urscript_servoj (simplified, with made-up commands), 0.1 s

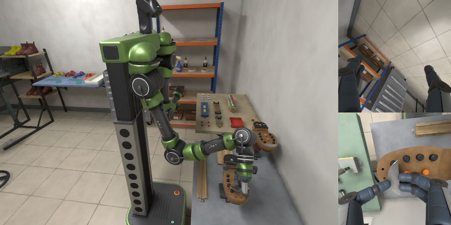R joints 14 15 111 -41 -109 -124, 501 -394 1032, 0 0 -100, -1 100 0, 13, tips 0 -16 129, 12 15 131, -12 15 131. L joints 79 -14 117 -28 -108 -33, 83 564 885, -2 48 -88, -70 -63 -33, 126, tips 0 75 145, 12 -74 147, -12 -74 147. Torso joints 698. Base. Camera 306 -954 1703, -16 86 -48, 99 16 -3
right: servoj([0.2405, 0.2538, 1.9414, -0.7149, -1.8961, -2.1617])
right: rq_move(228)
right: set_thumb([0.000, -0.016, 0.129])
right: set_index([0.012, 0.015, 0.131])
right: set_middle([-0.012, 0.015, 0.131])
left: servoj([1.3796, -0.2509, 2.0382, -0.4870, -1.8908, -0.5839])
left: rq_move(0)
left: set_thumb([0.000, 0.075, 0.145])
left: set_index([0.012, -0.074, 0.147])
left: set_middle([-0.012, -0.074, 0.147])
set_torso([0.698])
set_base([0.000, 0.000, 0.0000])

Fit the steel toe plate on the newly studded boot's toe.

right: servoj([0.2839, 0.2494, 1.9455, -0.7020, -1.8782, -2.1846])
right: rq_move(255)
right: set_thumb([0.000, -0.008, 0.124])
right: set_index([0.012, 0.008, 0.128])
right: set_middle([-0.012, 0.009, 0.128])
